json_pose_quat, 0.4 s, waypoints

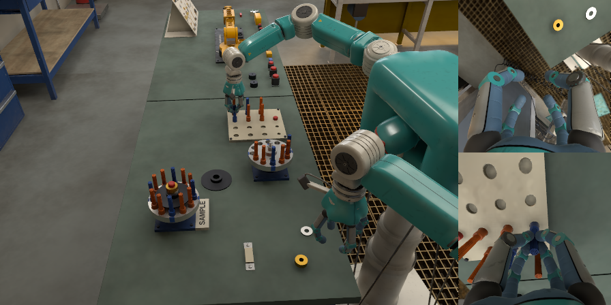R 469 -527 69, 0 1 -100, 48 -88 -1, 9, tips 0 -11 124, 11 0 124, 0 11 124, -12 0 124. L 420 295 259, 1 0 -100, 0 -100 0, 45, tips 0 29 123, 29 0 123, 0 -29 123, -29 0 123. Base. Camera 722 765 890, -14 -77 -62, -98 19 -2
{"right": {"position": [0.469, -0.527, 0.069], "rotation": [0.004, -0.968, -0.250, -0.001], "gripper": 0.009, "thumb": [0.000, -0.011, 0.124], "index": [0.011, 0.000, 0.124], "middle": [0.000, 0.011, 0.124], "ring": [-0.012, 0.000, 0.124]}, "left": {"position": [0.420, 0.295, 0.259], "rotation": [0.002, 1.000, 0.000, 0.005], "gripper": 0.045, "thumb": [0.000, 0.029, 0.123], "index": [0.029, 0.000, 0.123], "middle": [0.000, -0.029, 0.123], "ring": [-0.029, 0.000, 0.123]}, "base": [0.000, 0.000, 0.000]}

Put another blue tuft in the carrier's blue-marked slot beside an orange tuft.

{"right": {"position": [0.469, -0.509, 0.099], "rotation": [0.005, -0.966, -0.258, -0.001], "gripper": 0.000, "thumb": [0.000, 0.004, 0.115], "index": [-0.009, 0.000, 0.111], "middle": [0.000, -0.011, 0.111], "ring": [0.007, 0.000, 0.112]}, "left": {"thumb": [0.000, 0.030, 0.124], "index": [0.029, 0.000, 0.124], "middle": [0.000, -0.029, 0.124], "ring": [-0.029, 0.000, 0.124]}}
